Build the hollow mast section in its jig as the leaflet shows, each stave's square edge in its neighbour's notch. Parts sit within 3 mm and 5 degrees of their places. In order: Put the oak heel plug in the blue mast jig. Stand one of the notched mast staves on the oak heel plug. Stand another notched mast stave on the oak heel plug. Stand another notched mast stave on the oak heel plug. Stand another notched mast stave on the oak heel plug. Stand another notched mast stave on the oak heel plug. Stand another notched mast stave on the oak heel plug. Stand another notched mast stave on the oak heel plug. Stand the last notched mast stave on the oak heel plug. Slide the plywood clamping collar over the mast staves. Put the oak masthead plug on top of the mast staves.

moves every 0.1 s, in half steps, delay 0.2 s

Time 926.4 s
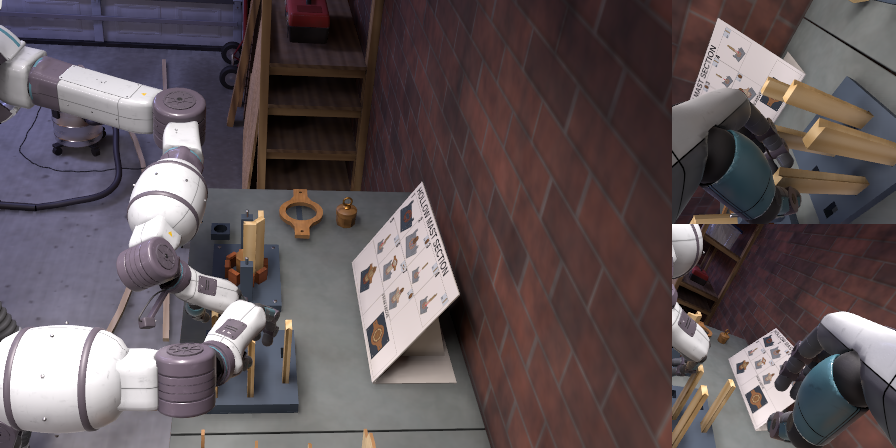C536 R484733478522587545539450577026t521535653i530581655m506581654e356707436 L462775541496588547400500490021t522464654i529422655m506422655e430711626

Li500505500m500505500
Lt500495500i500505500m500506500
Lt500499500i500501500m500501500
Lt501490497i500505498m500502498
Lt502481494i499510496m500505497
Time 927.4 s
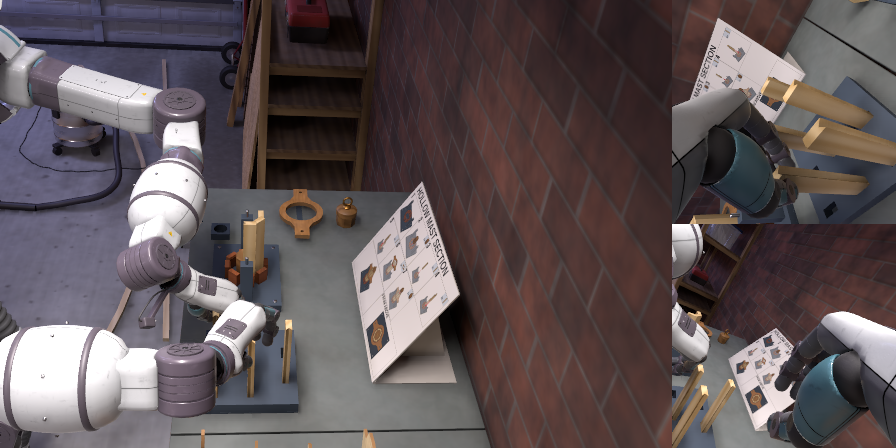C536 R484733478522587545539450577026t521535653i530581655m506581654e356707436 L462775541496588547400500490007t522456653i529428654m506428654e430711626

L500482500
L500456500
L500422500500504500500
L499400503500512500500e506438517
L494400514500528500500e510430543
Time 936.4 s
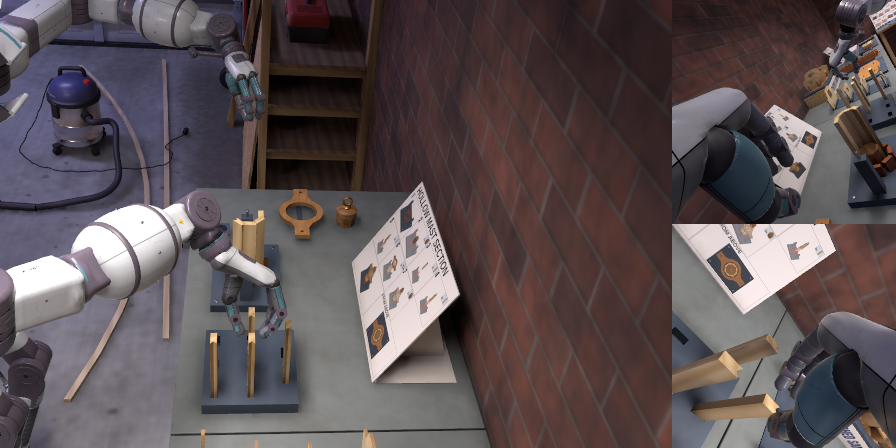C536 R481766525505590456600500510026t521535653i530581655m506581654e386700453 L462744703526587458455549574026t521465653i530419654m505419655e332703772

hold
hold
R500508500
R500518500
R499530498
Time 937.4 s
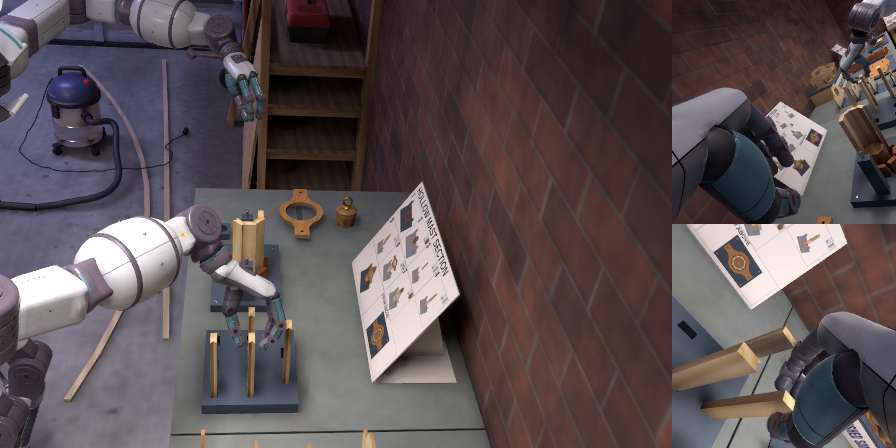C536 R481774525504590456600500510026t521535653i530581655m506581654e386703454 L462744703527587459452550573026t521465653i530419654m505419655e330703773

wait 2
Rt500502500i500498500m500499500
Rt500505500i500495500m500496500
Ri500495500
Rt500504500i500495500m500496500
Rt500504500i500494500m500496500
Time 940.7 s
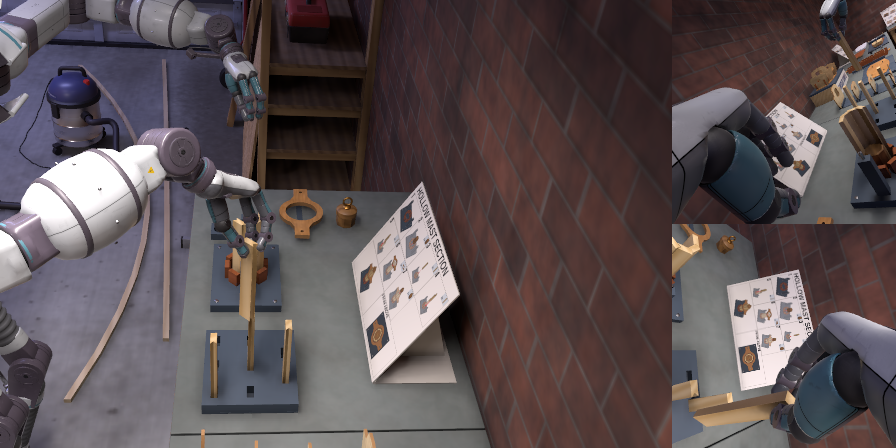C536 R477721536535590473560500580007t521543653i530570655m505571654e370686444 L462744703527587459452550573026t521465653i530419654m505419655e330703773

R466504591501438502500
R466502591501438502500e539506523
R467502593503438501500e545504529
R467502593503438501500
R469504592501438504500
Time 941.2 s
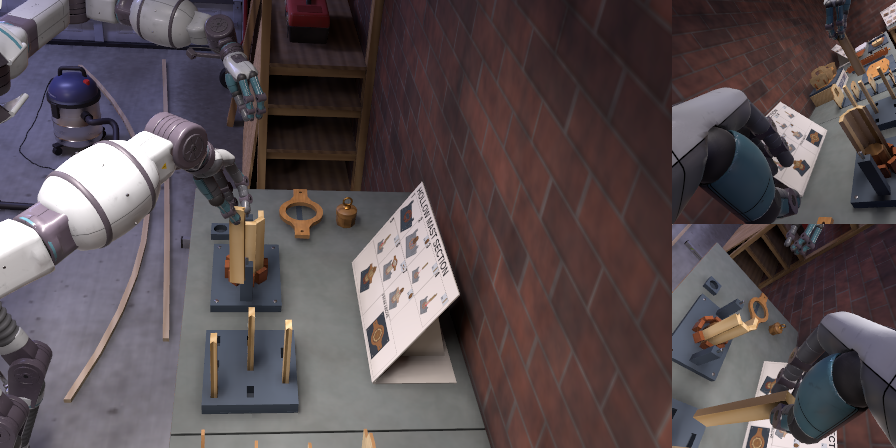C536 R468720561544590496507501600007t521543653i530570655m505571654e377688448 L462744703527587459452550573026t521465653i530419654m505419655e330703773

R469504592501438504500
R469504592501438502500e569516558
R469504592501438502500e575514570
R469502594501438502500t504523492i499483493e575512577
R469502594501438502500
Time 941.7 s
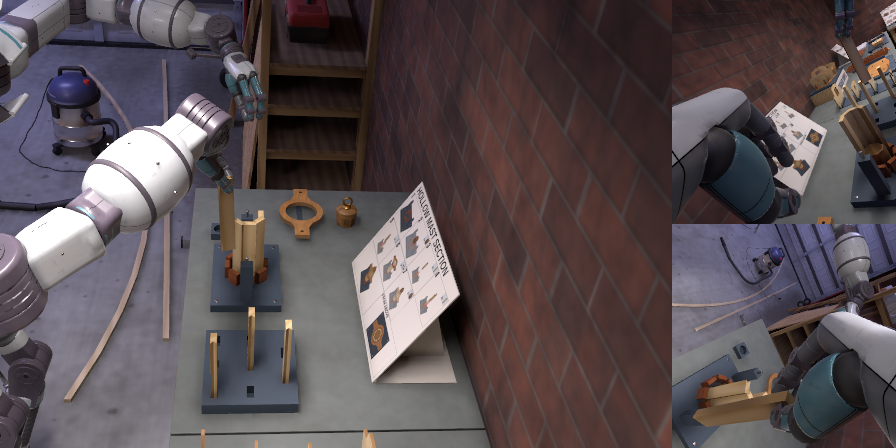C536 R459721586539590521451501587007t521543653i530570655m505571654e393691460 L462744703527587459452549573026t521465653i530419654m505419655e330703773

R471502593501438502500
R471506593501438502500e574514604
R472518595500440500500e569512610
R471534593498440501500e563520616
R478564583498440501500e556538614
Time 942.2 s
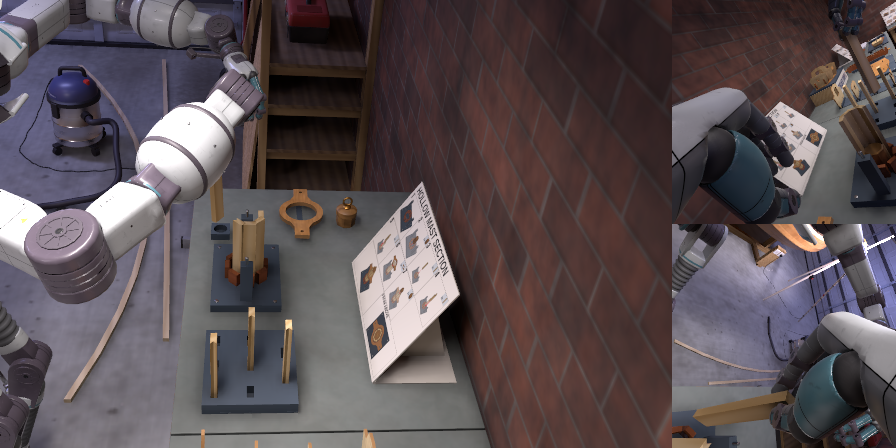C536 R450721612520590539411500546007t521543653i530570655m505571654e413695484 L462744703527587459452549573026t521465653i530419654m505419655e330703773

R494584565500442500500e544544603
R522600522500452500500e528550575
R548594485499464498500e512544544
R548574466499480498500e504532518
R534550470e499520503
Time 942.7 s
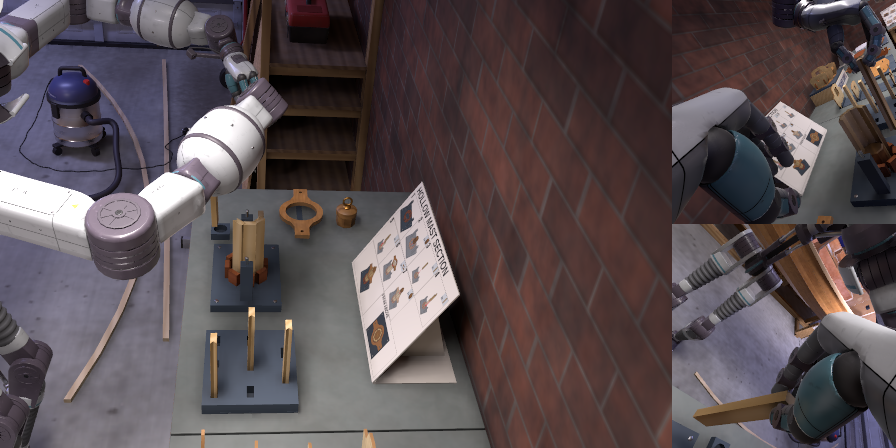C536 R449741627498590544400500497007t521543653i530570655m505571654e426705511 L462744703527587459452550573026t521465653i530419654m505419655e330703773

R517524482497500499500e499508496
hold
hold
hold
hold
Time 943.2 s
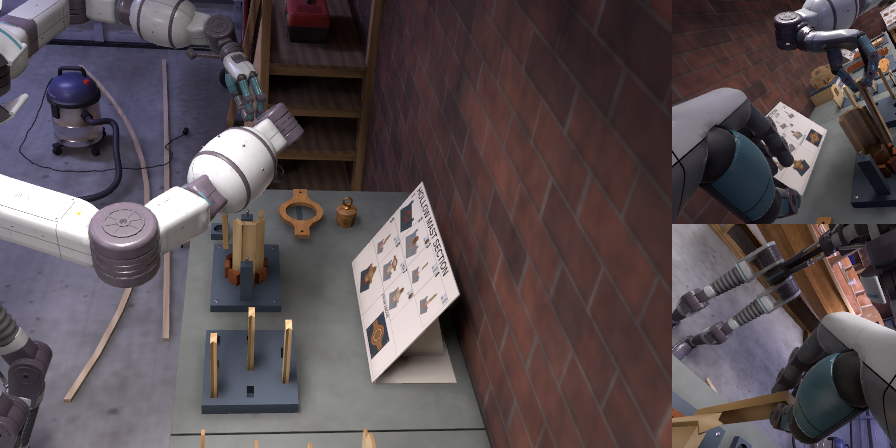C536 R455751622495590543400500490007t521543653i530570655m505571654e426711513 L462744703527587459452550573026t521465653i530419654m505419655e330703773

Ri499482492
hold
R502500499
hold
hold
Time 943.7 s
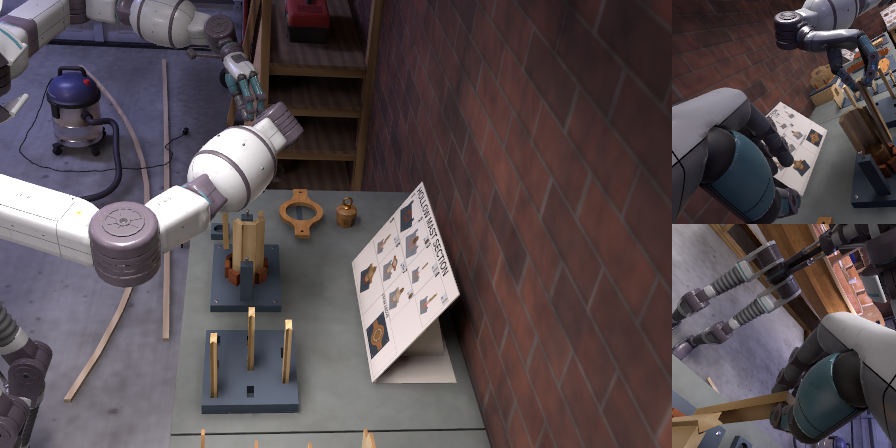C536 R455750622496590543400500491007t521543653i530569655m505571654e426710513 L462744703527587459452550573026t521465653i530419654m505419655e330703773

hold
hold
R505504496
R511508494501500502500
R518516492499500503500
R524522490499502503500
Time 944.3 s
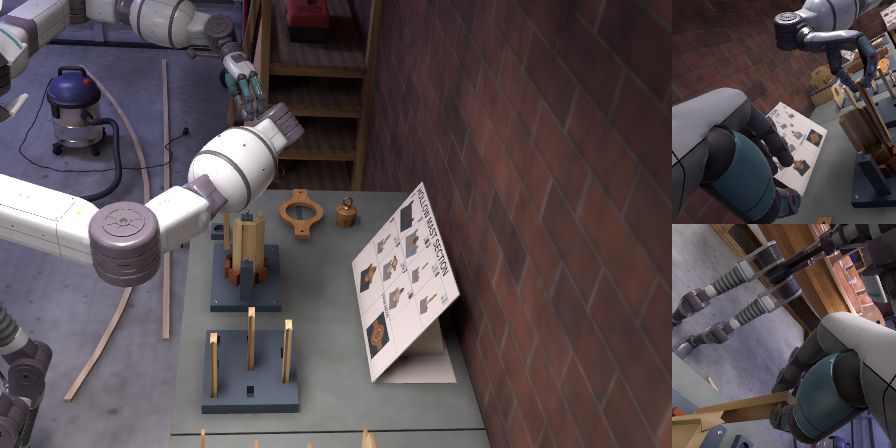C536 R456751621496590543400500491007t521543653i530569655m505571654e426711513 L462744703527587459452550573026t521465653i530419654m505419655e330703773

R522528491499502503500
R515532493e499510504
R507534496e498510501
R501532497e497512499
R499536498e497518499
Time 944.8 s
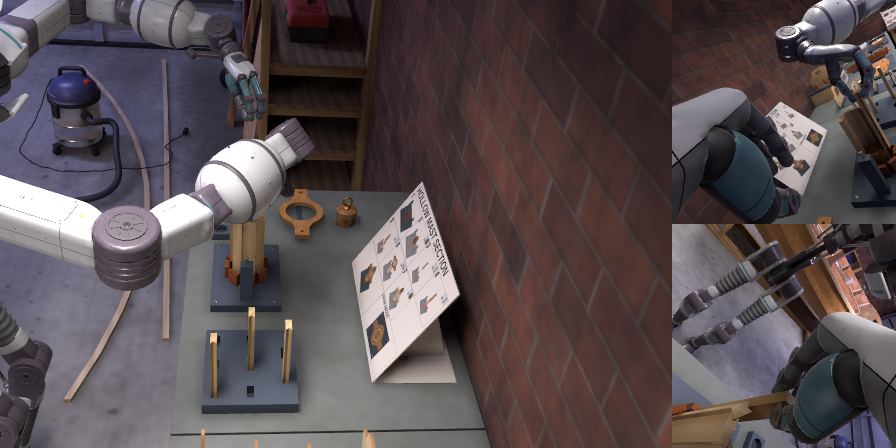C536 R461758619494590543400497491007t521543653i530569655m505571654e426714514 L462744703527587459452550573026t521465653i530419654m505419655e330703773

R500534500e497516499
R500538500e498518501
R500534500e498516501
R502526499e498512501
R500516500
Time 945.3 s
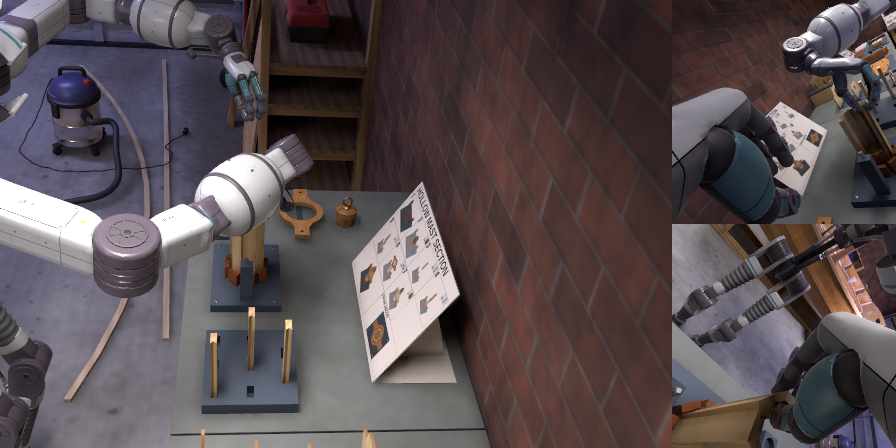C536 R461768619494590543400497491007t521543653i530569655m505571654e426718514 L462744703527587459452550573026t521465653i530419654m505419655e330703773

hold
R500502500
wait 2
Rt503517495i499486495m501495498
Rt501506498i500495498m500498499
Rt500499500i500501500m500501500 L500500500
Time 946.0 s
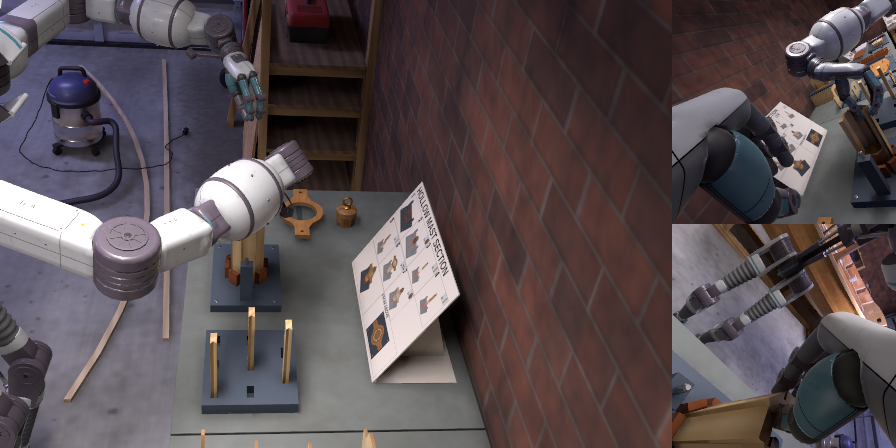C536 R461771619494590543400498492008t521542653i530570655m506571654e426720515 L462744703527587459452550573026t521465653i530419654m505419655e330703773

hold
Ri500501500m500501500
R500502500t501500500i500501500m500501500
Rt500498500i500503500m500503500
Rt501493500i500509500m500508500
Rt501491500i500510500m500508500
Rt501495500i500507500
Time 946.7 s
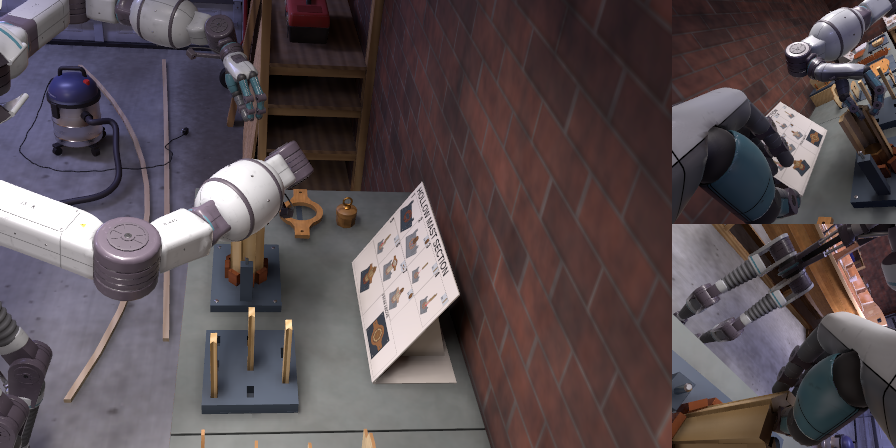C536 R461771619494590543400498492014t521539653i530573655m505574654e426720515 L462744703527587459452550573026t521465653i530419654m505419655e330703773

Rt500499500
Rt500502500
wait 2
R500496500
R500480500
R500458500
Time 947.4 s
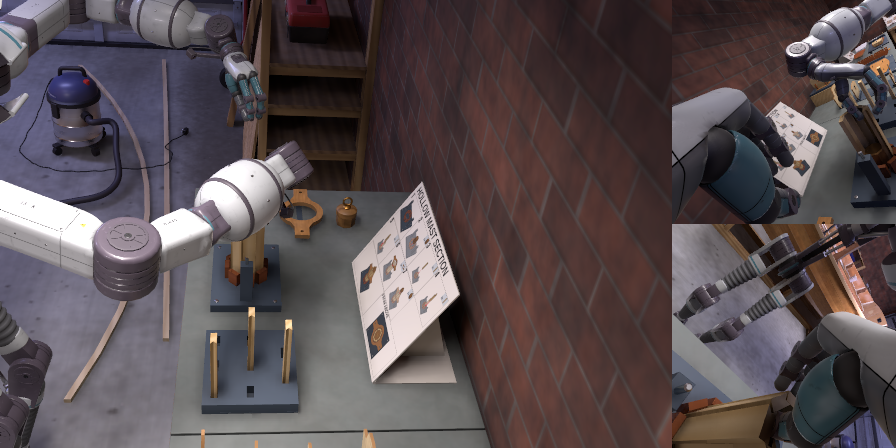C536 R461771619494590543400498492027t522535653i530581655m505581654e426720515 L462744703527587459452550573026t521465653i530419654m505419655e330703773

R499428496500504500500e503464491
R499410492500512500500e499454477
R498418475500528500500e487462447
R497444457501542502500e472478419
R495472441501552502500e458492396
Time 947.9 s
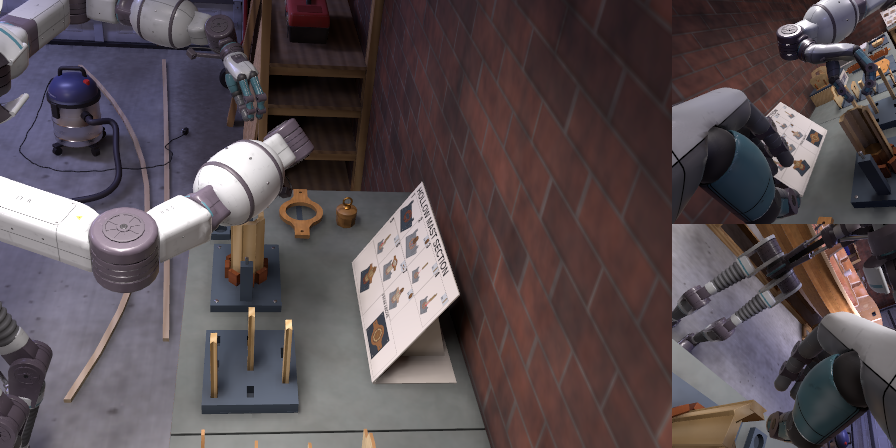C536 R461754618498590543400498498026t522535653i530581655m505581654e426713512 L462744703527587459452550573026t521465653i530419654m505419655e330703773

R497484434502558499500e447496387
R497496432502560499500e438500386
R497498432502562499500e433496389
R497502432501562502500e429494397
R497502432501562502500e425490404
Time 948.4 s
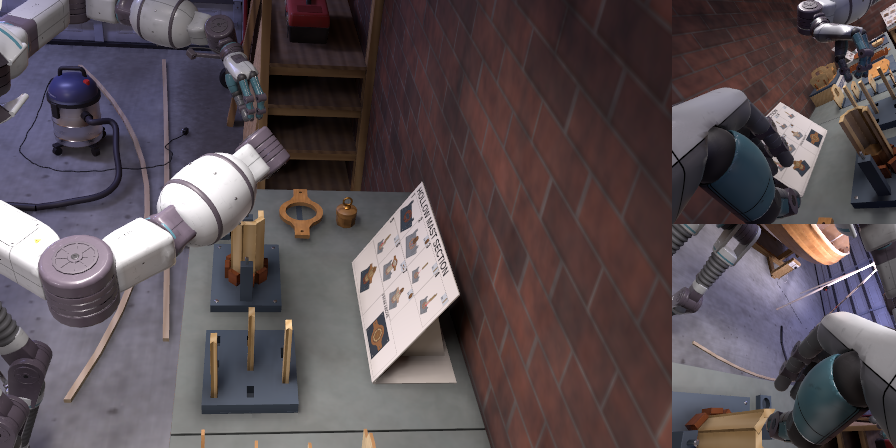C536 R461748601519590538412499548026t522535653i530581655m505581654e414709486 L462744703527587459452550573026t521465653i530419654m505419655e330703773

R497500432502562499500e423484411
R497502432500560500500e423482418
R497502432500560500500e426482427
R500500435499562498500e427476435
R499502437500560500500e432478444
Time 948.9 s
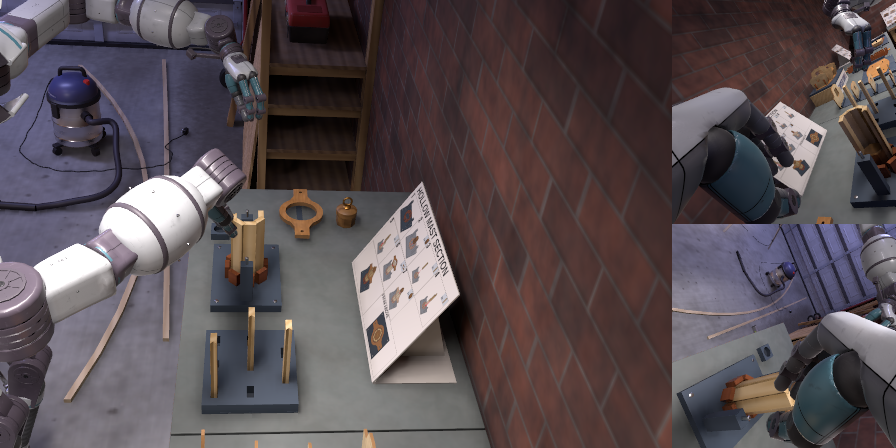C536 R461748583536591521453499588026t522535653i530581655m505581654e395705461 L462744703527587459452550573026t521465653i530419654m505419655e330703773

R501498439500558500500e439478455
R501502439500556500500e445484461
R502500441499554498500e449486466
R500502441499554498500e456490474
R502498442499556498500
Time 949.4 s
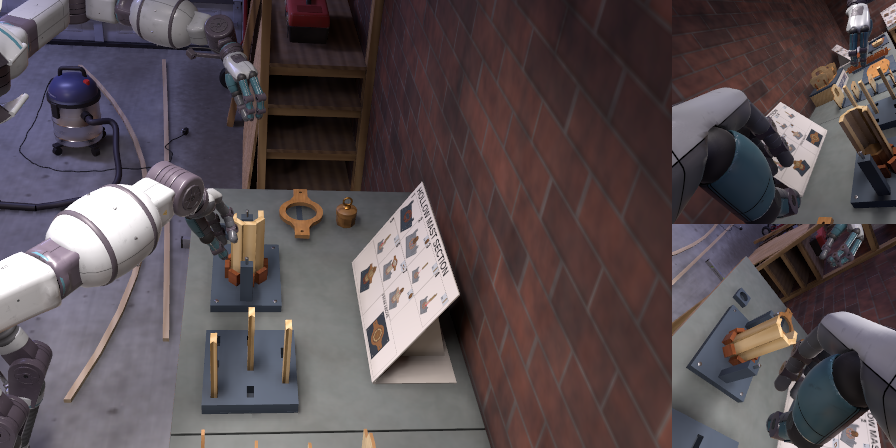C536 R461748565542591499506499600026t522535653i530581655m505581654e378700448 L462744703527587459452550573026t521465653i530419654m505419655e330703773

R502502441498558501500
R503502438498560501500
R504500436498560501500
R504502434498560501500
R506502433497562499500e497496499
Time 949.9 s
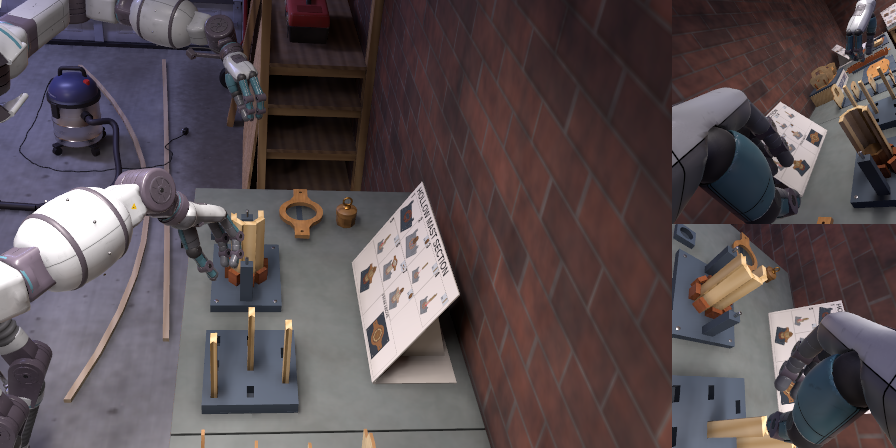C536 R462748548535591477556499583026t522535653i530581655m505581654e368698442 L462744703527587459452550573026t521465653i530419654m505419655e330703773

R506500433496562499500e505492503
R505502437496562501500e512496505
R506506441496560501500e520498510
R505520452496554501500
R506532467496548501500
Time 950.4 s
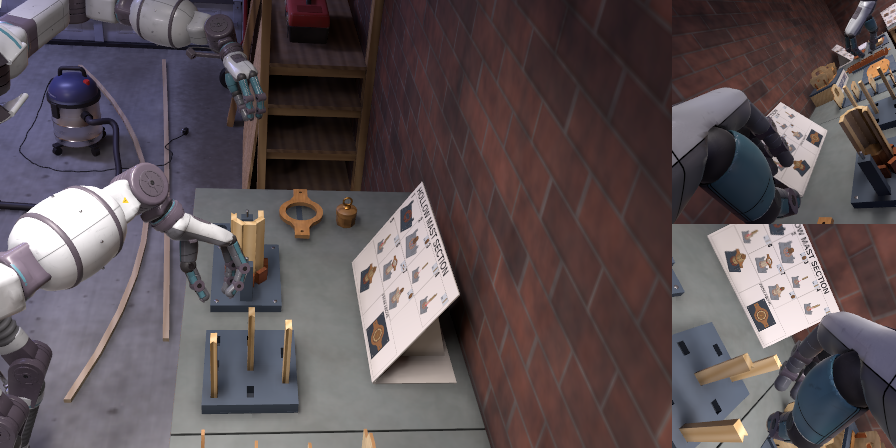C536 R462748529517591462592499539026t522535653i530581655m505581654e367698442 L462744703527587459452550573026t521465653i530419654m505419655e330703773

R503556482496532501500
R501578496498516501500
R498588501e514528510
R500582500
R499564498
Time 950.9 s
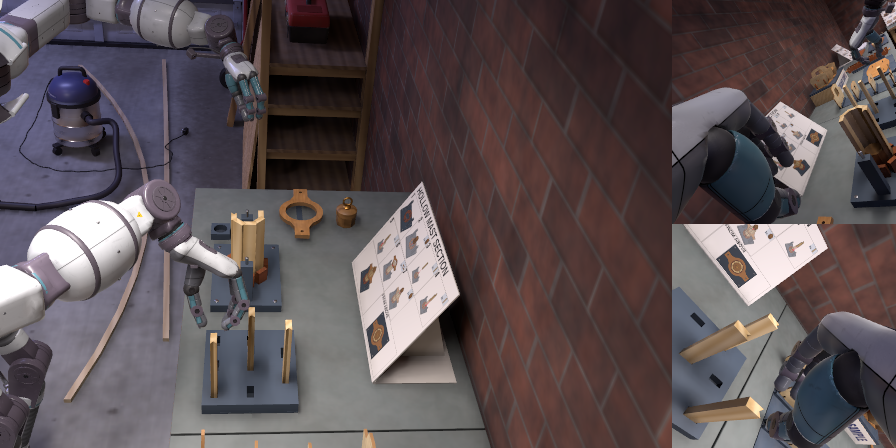C536 R463762523504591459600500509026t522535653i530581655m505581654e373703445 L462744703527587459452550573026t521465653i530419654m505419655e330703773

R497544499
R498522501
hold
hold
hold
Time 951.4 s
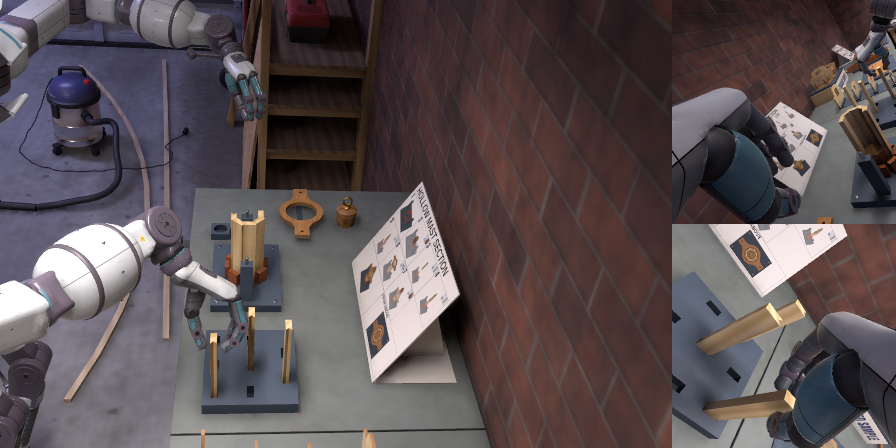C536 R462775523504591458600500510026t522535653i530581655m505581654e374708445 L462744703527587459452550573026t521465653i530419654m505419655e330703773

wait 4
Rt500504500i500496500m500497500
Rt500505500i500494500m500495500
Rt500505500i500494500
Rt500505500i500494500m500495500
Rt500505500i500494500m500495500
Rt500505500i500494500m500495500
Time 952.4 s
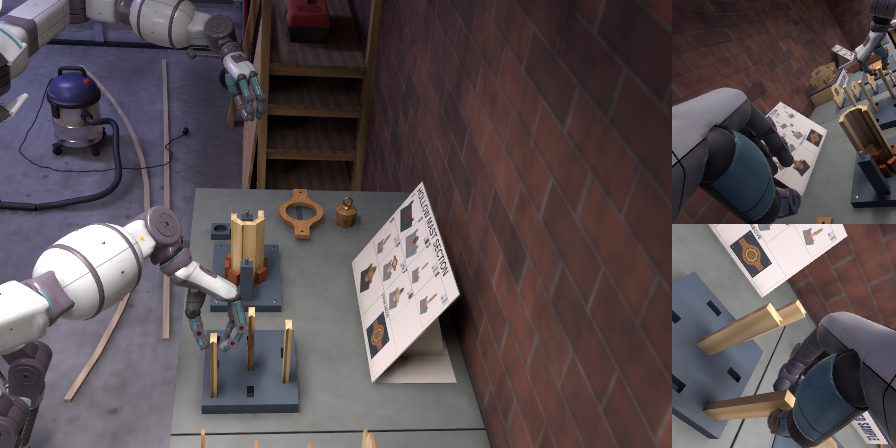C536 R462775523504591458600500510018t522539653i530576655m505577654e374708445 L462744703527587459452550573026t521465653i530419654m505419655e330703773

Rt499500500i500498500m500495500
Rt500502499i500497499m500499500
Rt501511496i500492497m501498498
R500500500t502521493i499487495m501496497
Rt502526491i499484494m501493497
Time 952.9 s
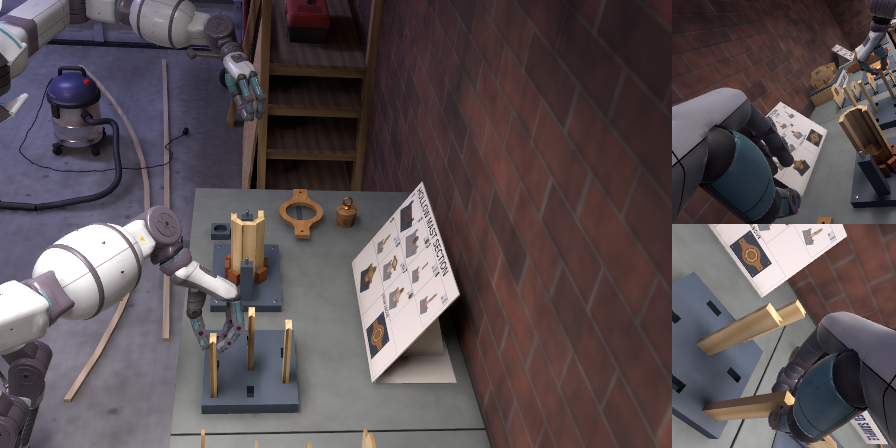C536 R462775523504591458600500510011t521541654i530572655m505572655e374708445 L462744703527587459452550573026t521465653i530419654m505419655e330703773

Rt502524492m500493497
hold
hold
R500480500
R500454500
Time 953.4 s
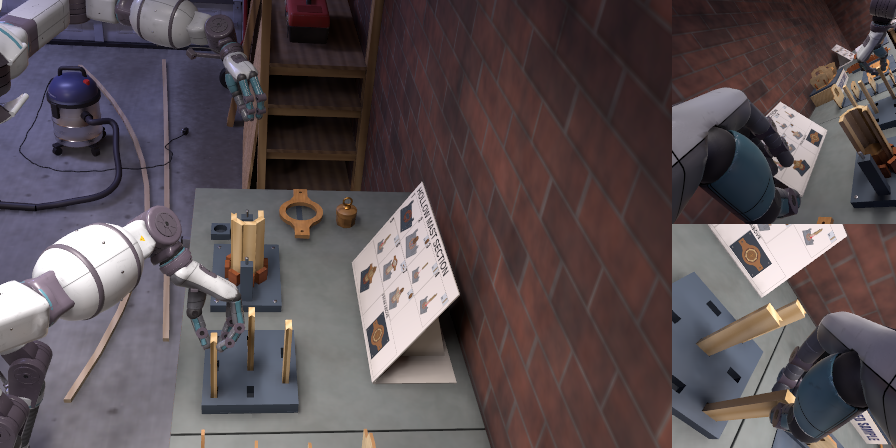C536 R462775523504591458600500510008t521544653i530571655m506572654e374708445 L462744703527587459452550573026t521465653i530419654m505419655e330703773

R500418500498496501500e494464496
R498392501498490501500e486454490
R498376501501476502500e469452481
R496378501501460502500e454458475
R497374499500452500500e447464473
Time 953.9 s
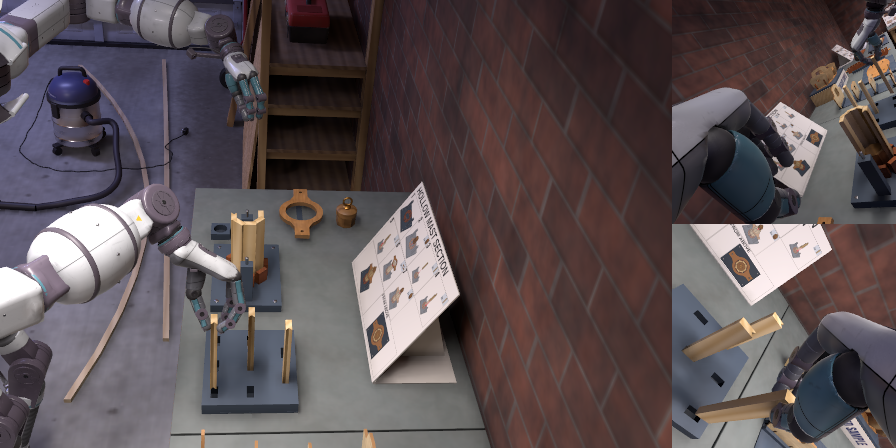C536 R463758523506590458599499513007t521544653i530571655m506572654e372701444 L462744703527587459452550573026t521465653i530419654m505419655e330703773

R496376499502448499500e449466479
R496386514503448501500
R497402535503448501500
R497438570501446502500
R497470602501446502500
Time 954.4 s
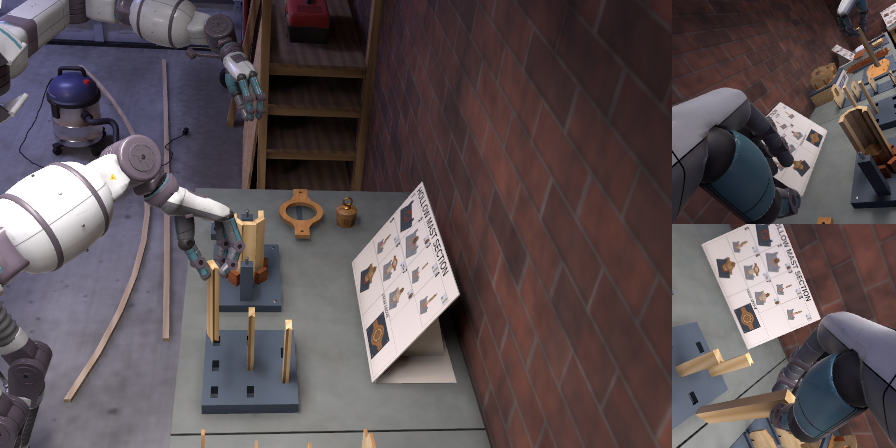C536 R462726524523590464584500554007t521544653i530571655m506572654e361692439 L462744703527587459452550573026t521465653i530419654m505419655e330703773

R499492620501446502500e558490530
R498500623502446499500e559488533
R496500623502448499500
R493502622503448501500
R494502624503446501500e576500553
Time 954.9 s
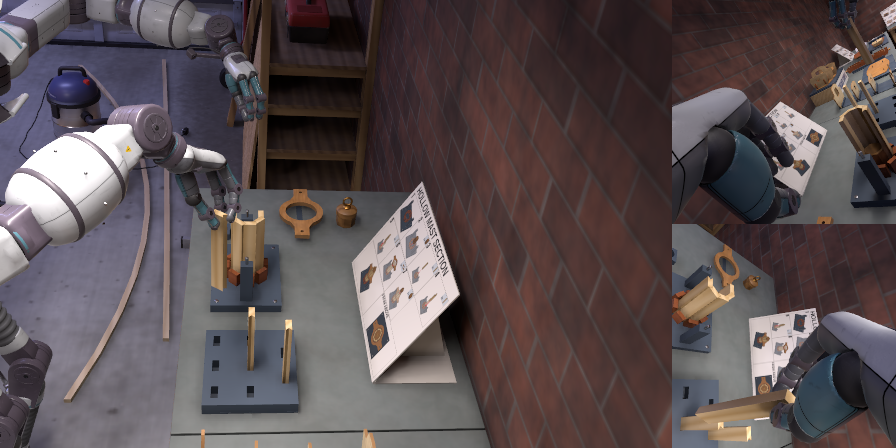C536 R461717551537590479548501588007t521544653i530571655m506572654e371688445 L462744703527587459452550573026t521465653i530419654m505419655e330703773

R496502623503446501500e579502561
R498502625503446501500e581506568
R498502625503446501500e583510576
R498504623500446500500e584514584
R497504621500446500500e583520593
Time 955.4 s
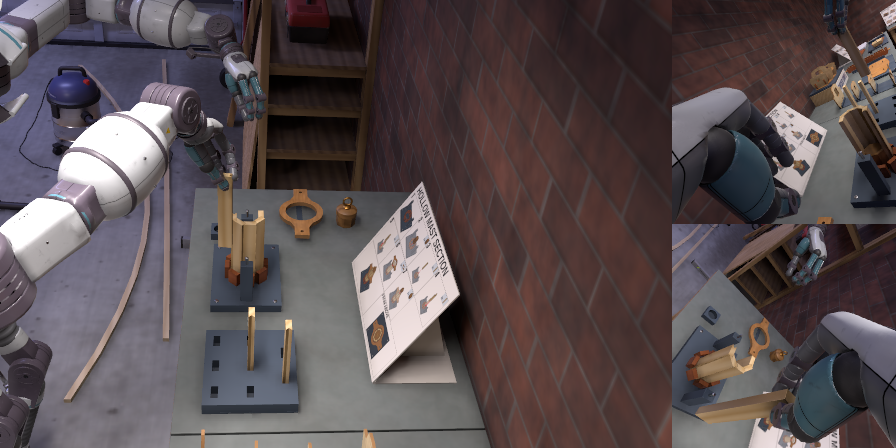C536 R460717585542591499501501600007t521544653i530571655m506572654e392688460 L462744703527587459452550573026t521465653i530419654m505419655e330703773

R498498623502448499500e579518601
R498504623503448501500e575520608
R498504618501448502500e571522616
R498504610500448500500e561522617
R499524580502454499500e545532593
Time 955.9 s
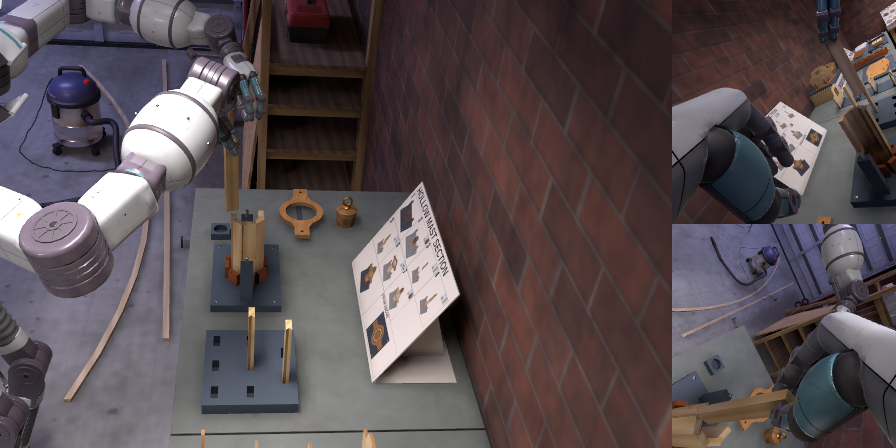C536 R459717618537591520453500588007t521544653i530571655m506572654e414692486 L462744703527587459452549573026t521465653i530419654m505419655e330703773

R500548546502464499500
R500578513500480500500
R499594492499492498500e498552494
R501604479e489552478
R502600474e485552473
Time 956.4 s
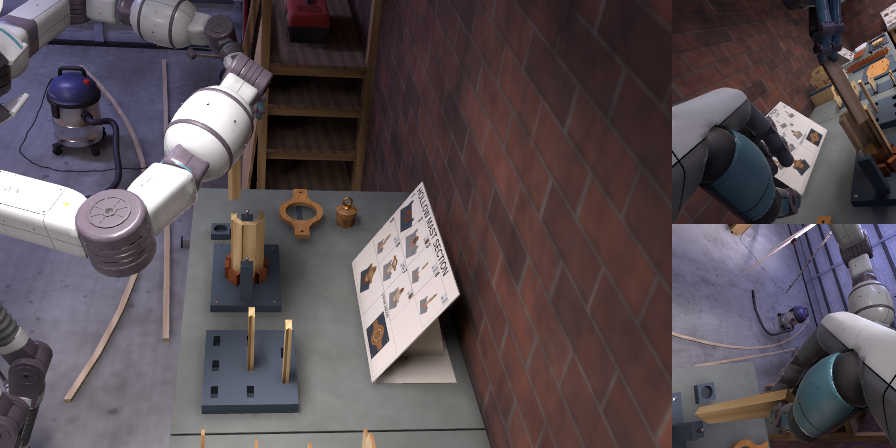C536 R459727637527591532424500565007t521544653i530571655m506572654e425702507 L462744703527587459452550573026t521465653i530419654m505419655e330703773

R502576480e487540479
R500552487e493528485
R500524494e498512492
Re499504498
hold
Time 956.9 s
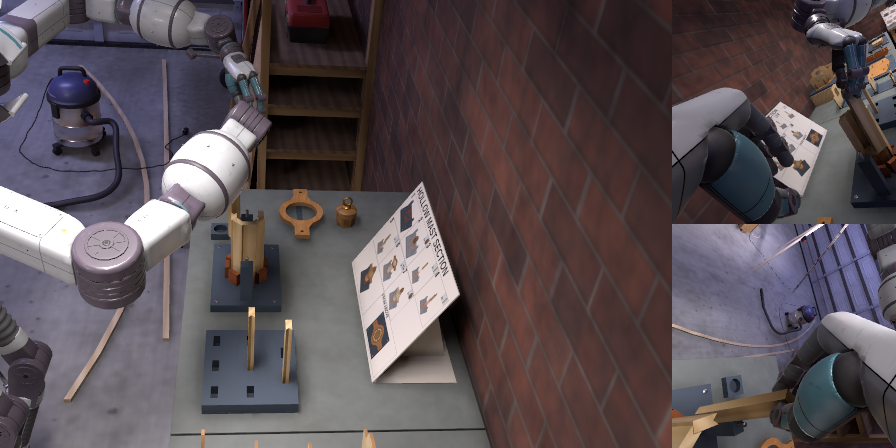C536 R459750632527591532423500564007t521544653i530571655m506572654e422714501 L462744703527587459452550573026t521465653i530419654m505419655e330703773

hold
hold
hold
R503502495501500502500
R505508488
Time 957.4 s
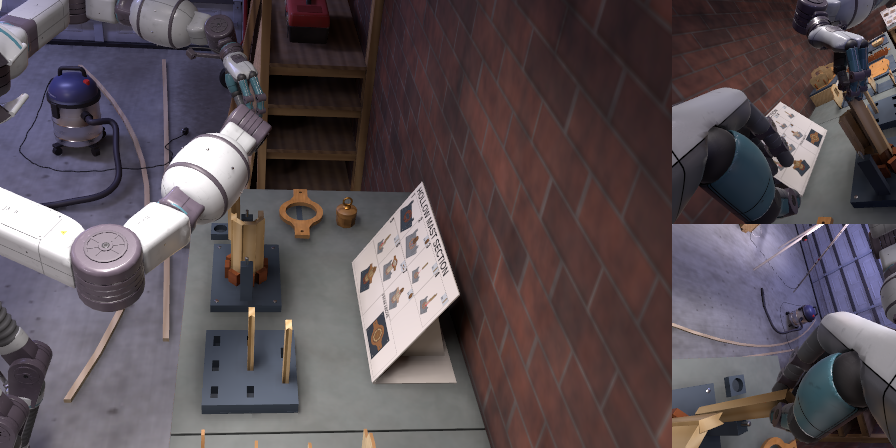C536 R459751632528591532423501564007t521544653i530571655m506572654e422714501 L462744703527587459452550573026t521465653i530419654m505419655e330703773

R510514478501500502500
R512520473501502504500
R509526476
R505530484
R502532493e496508493
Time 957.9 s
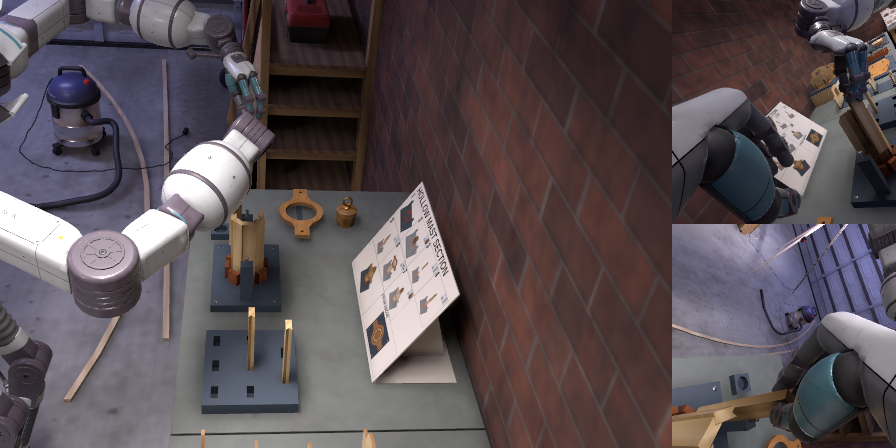C536 R461754628526591532424499565007t521544653i530571655m506572654e420717498 L462744703527587459452550573026t521465653i530419654m505419655e330703773

R501536497t504522492i500483493
R500536500
R499538498
R499536498
R499534498
